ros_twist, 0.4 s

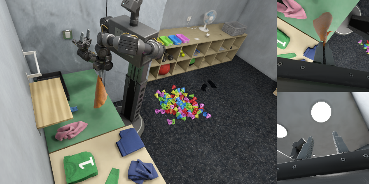R 340 -195 1441, 0 24 97, 99 16 -4, 50. L 399 41 1226, 0 0 -100, -100 0 0, 3. Base. Camera 1062 803 2058, -61 -39 -69, -64 75 15

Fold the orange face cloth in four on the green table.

right_twist: {linear: {x: 0.000, y: 0.000, z: 0.000}, angular: {x: 0.00, y: 0.00, z: 0.00}}
right_gripper: {position: 0.050}
left_twist: {linear: {x: 0.000, y: 0.000, z: 0.000}, angular: {x: 0.00, y: 0.00, z: 0.00}}
left_gripper: {position: 0.000}
cmd_vel: {linear: {x: 0.000, y: 0.000}, angular: {z: 0.000}}
